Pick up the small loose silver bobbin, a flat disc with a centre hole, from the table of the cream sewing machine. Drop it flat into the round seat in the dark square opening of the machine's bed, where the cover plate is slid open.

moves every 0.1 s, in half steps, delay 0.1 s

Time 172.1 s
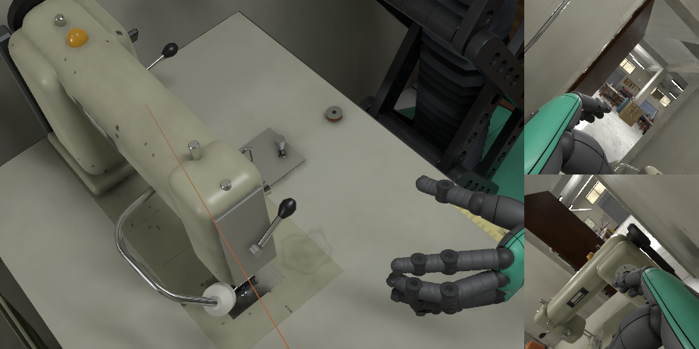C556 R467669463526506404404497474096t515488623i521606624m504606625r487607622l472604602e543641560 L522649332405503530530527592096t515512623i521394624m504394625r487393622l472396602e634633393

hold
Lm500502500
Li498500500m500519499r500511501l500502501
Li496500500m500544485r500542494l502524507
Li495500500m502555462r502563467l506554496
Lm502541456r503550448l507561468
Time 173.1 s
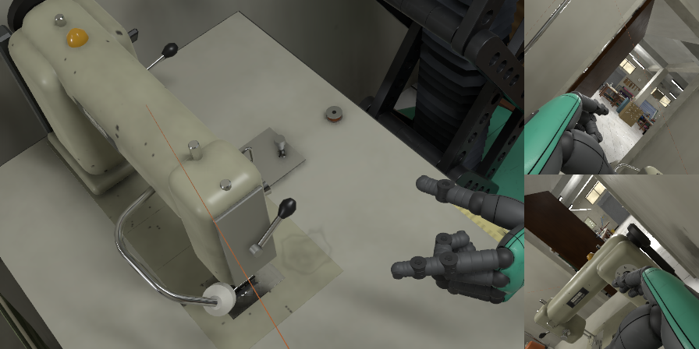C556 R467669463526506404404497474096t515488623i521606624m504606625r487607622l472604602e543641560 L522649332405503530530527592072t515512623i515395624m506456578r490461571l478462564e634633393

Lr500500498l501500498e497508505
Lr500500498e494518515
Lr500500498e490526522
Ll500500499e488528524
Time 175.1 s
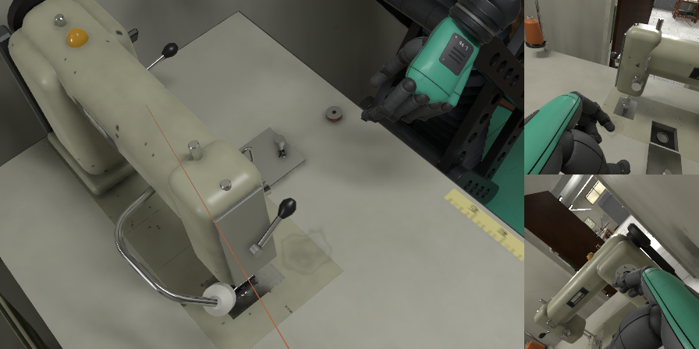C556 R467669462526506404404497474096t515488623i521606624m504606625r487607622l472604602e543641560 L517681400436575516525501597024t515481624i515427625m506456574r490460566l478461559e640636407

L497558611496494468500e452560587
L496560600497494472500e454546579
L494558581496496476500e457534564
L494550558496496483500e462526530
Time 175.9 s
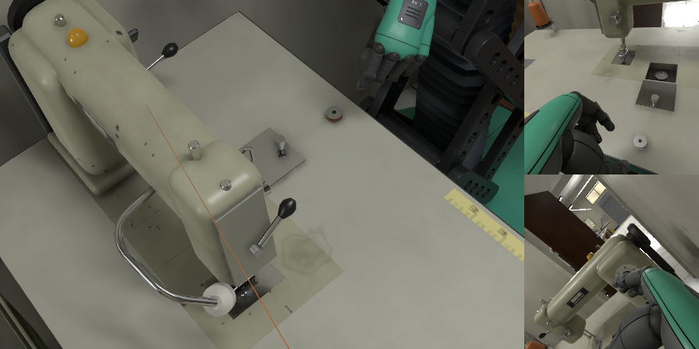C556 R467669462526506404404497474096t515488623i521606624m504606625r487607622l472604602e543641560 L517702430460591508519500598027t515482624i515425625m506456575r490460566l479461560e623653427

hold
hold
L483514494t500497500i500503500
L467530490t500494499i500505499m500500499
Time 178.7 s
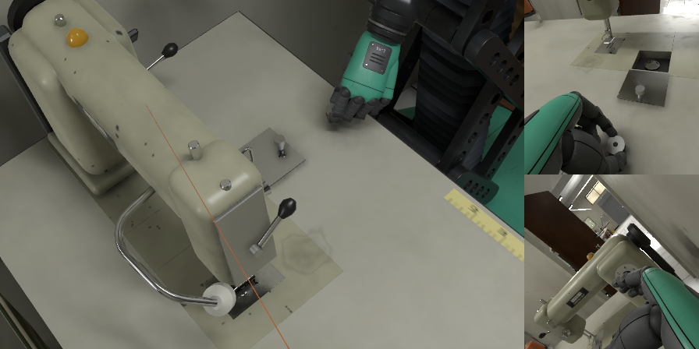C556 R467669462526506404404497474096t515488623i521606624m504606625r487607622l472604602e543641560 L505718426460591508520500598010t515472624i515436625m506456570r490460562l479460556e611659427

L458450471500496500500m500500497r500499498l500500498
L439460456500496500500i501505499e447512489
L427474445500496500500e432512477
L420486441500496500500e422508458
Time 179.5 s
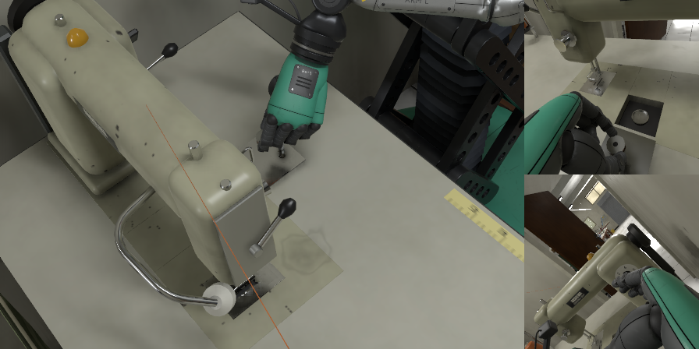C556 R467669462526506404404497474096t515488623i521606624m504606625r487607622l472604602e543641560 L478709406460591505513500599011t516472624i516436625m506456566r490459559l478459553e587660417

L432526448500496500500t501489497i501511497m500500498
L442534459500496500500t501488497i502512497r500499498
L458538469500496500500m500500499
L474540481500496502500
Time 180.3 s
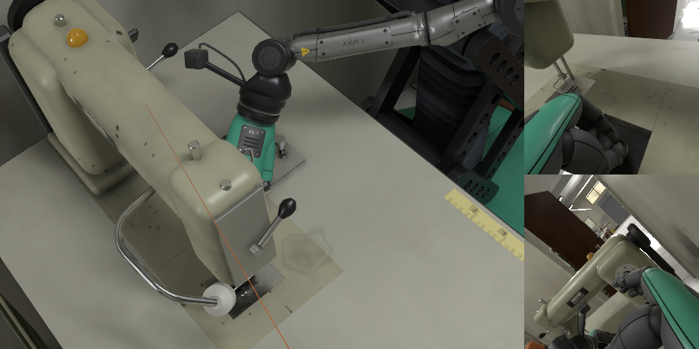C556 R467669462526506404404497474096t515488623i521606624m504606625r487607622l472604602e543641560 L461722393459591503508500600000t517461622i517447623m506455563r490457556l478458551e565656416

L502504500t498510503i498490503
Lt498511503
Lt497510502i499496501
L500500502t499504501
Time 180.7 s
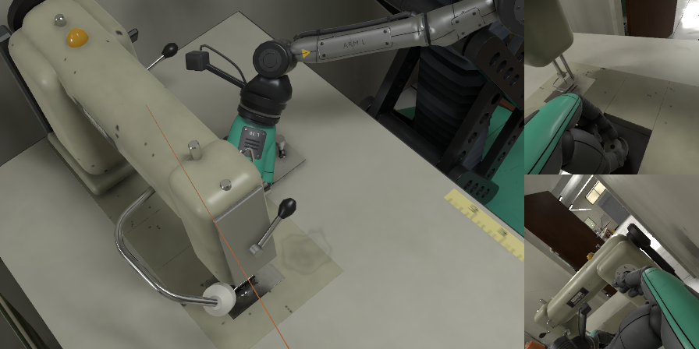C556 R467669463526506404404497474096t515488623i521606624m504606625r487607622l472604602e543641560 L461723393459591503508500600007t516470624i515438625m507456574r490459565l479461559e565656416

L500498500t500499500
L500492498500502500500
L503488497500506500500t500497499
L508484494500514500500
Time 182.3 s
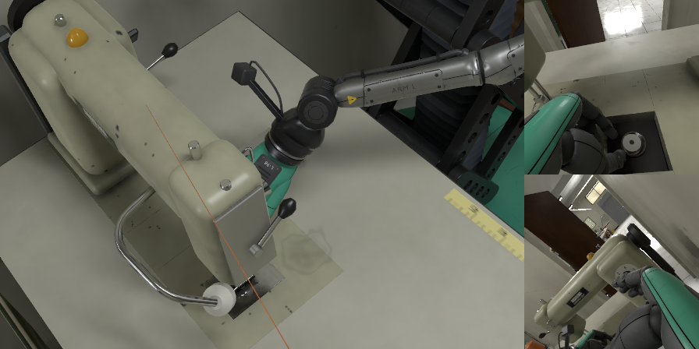C556 R467669462526506404404497474096t515488623i521606624m504606625r487607622l472604602e543641560 L466723389467591523557500582007t515469624i515437625m507456574r490459566l479461559e578654400

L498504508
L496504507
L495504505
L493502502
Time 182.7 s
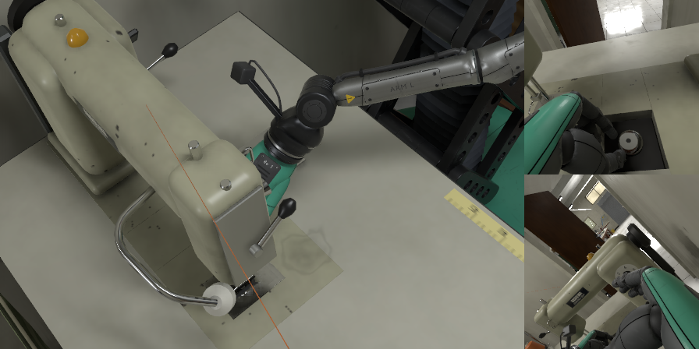C556 R467669462526506404404497474096t515488623i521606624m504606625r487607622l472604602e543641560 L466724390467591523556500583007t515469624i515437625m507456574r490459566l479461559e577654400

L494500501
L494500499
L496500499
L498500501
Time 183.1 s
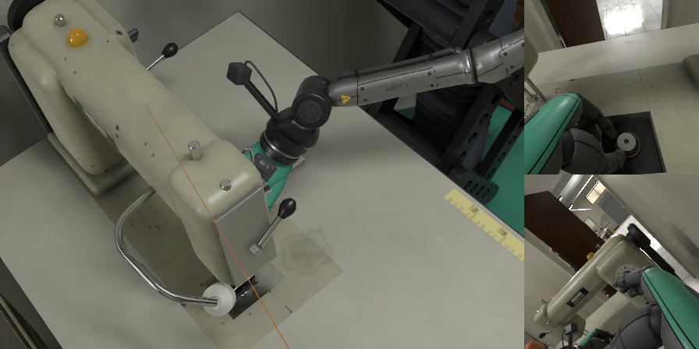C556 R467669462526506404404497474096t515488623i521606624m504606625r487607622l472604602e543641560 L464724390467591523556500583007t515469624i515437625m507456574r490459566l479461559e576654401

hold
L500500500
hold
L500498500
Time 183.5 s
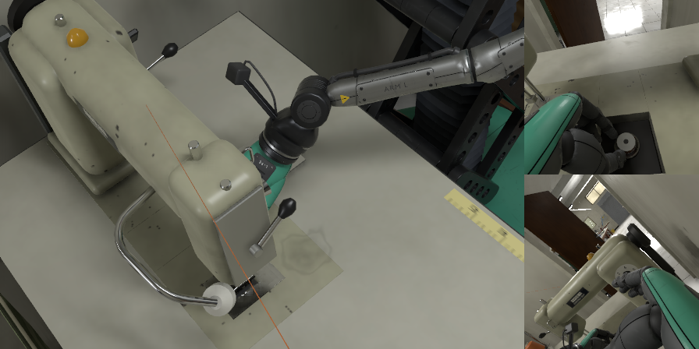C556 R467669462526506404404497474096t515488623i521606624m504606625r487607622l472604602e543641560 L464724390466591523556500583007t515469624i515437625m507456574r490459566l479461559e575654401

L502488500e504496491
L505476503t500503500i500498500e512496486
L513460507500496500500t500509500i500492500
L521450515500492500500t500514500i500487500
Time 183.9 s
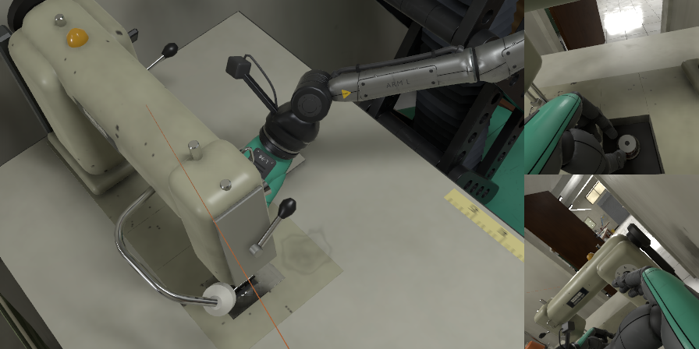C556 R467669462526506404404497474096t515488623i521606624m504606625r487607622l472604602e543641560 L465721391466591523556500583009t515470625i515436625m507456574r490459566l479461559e577654399

L533442527500488500500t500517500i500483500
L546442540500486500500
L556444549500484500500e554510515
L561446554500484500500e551508519
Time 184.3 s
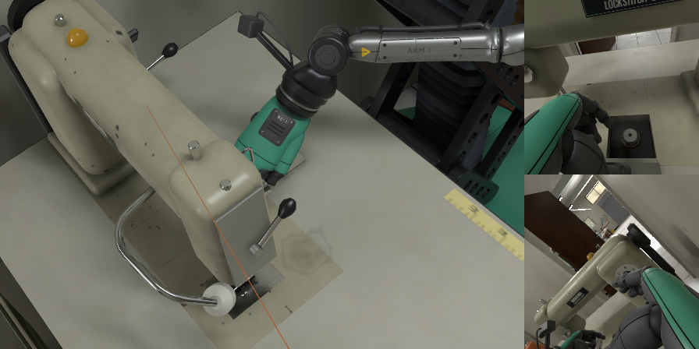C556 R467669462526506404404497474096t515488623i521606624m504606625r487607622l472604602e543641560 L473709397464591520548500588035t515488625i515419625m506456574r490459566l479461559e586655401

L559452552500484500500e546508522
L554460546500484500500
L541472535500488498500
L525480523500492498500
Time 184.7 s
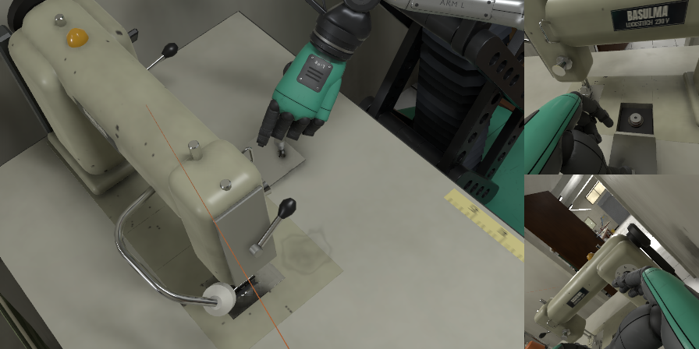C556 R467669462526506404404497474096t515488623i521606624m504606625r487607622l472604602e543641560 L485699407462591515537500593037t515489625i515418625m506456574r490459566l479461559e596657405

L512490511
L503498503500498500500
hold
hold
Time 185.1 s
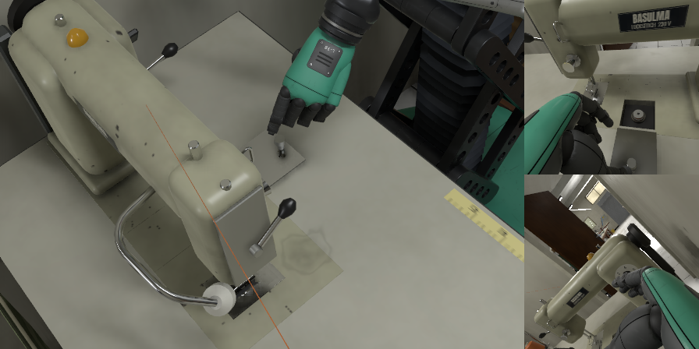C556 R467669462526506404404497474096t515488623i521606624m504606625r487607622l472604602e543641560 L487697409462591514535500594037t515489625i515418625m506456574r490459566l479461559e598658407

hold
hold
hold
hold
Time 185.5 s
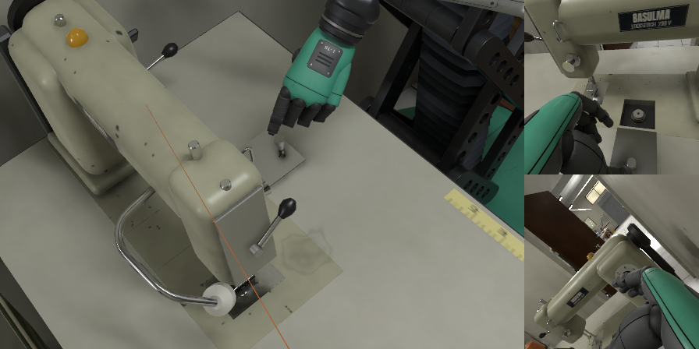C556 R467669462526506404404497474096t515488623i521606624m504606625r487607622l472604602e543641560 L487697409462591514535500594037t515489625i515418625m506456574r490459566l479461559e598658407

hold
hold
hold
hold
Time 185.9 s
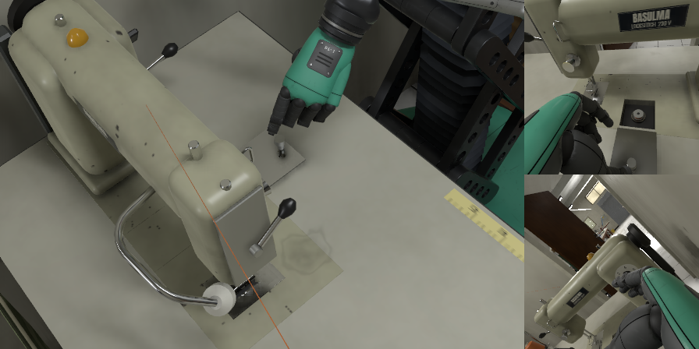C556 R467669462526506404404497474096t515488623i521606624m504606625r487607622l472604602e543641560 L487697409462591514535500594037t515489625i515418625m506456574r490459566l479461559e598658407

hold
hold
hold
hold
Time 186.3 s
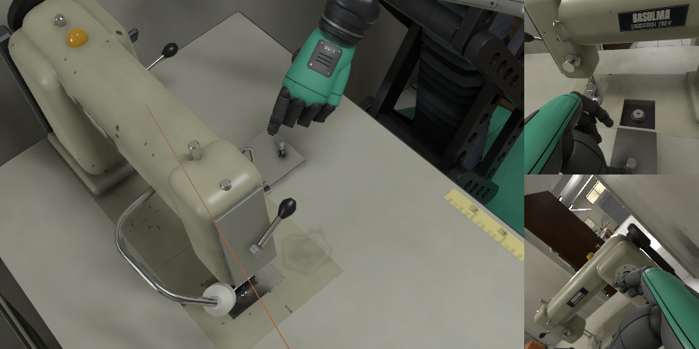C556 R467669462526506404404497474096t515488623i521606624m504606625r487607622l472604602e543641560 L487697409462591514535500594037t515489625i515418625m506456574r490459566l479461559e598658407

done
